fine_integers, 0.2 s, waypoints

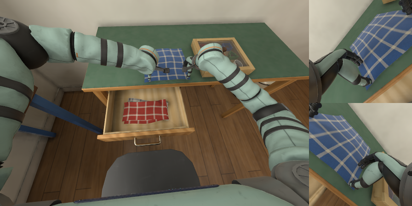R 575 -219 824, 2 0 -100, 100 0 2, 48, tips 11 7 104, 18 67 105, 4 67 105. L 575 -22 824, 2 0 -100, -100 1 -2, 49, tips 12 -5 104, 18 -67 105, 4 -67 105. Base. Head -5 50. Camera 186 -8 1255, 44 -6 -89, -9 -100 2
57472,-21936,82414,22097,22042,216,4800,1138,661,10436,1775,6731,10528,356,6712,10507,57493,-2210,82441,-22005,22169,-246,4897,1157,-545,10436,1766,-6683,10527,356,-6721,10518,0,0,0,-877,8716

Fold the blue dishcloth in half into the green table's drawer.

61845,-22144,83101,22123,22074,145,4685,1219,996,10481,1772,6898,10523,360,6820,10500,61943,-2548,83094,-22037,22200,-161,4671,1270,-817,10480,1763,-6825,10523,361,-6904,10509,10,3,1,-992,8628
